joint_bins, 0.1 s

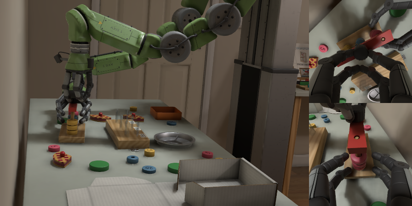R joints 5 19 20 38 87 -93 19, 597 -31 49, 17 83 -53, 98 -20 1, 47, tips 18 -32 147, 18 32 147, -18 34 147, -18 -29 146. L joints -16 32 12 65 54 -140 121, 590 48 130, 0 0 -100, -64 -77 0, 24, tips 18 21 146, 18 -20 146, -18 -7 141, -18 5 141. Torso joints 720. Base. Camera 778 1387 418, -31 -93 -21, -95 30 7

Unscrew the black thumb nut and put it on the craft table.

128 128 128 128 128 128 128 97 128 128 128 128 128 128 128 127 128 128 128 128 127 124 135 125 127 129 162 20 128 133 130 128 121 132 128 125 130 128 131 130 128 128 128 128
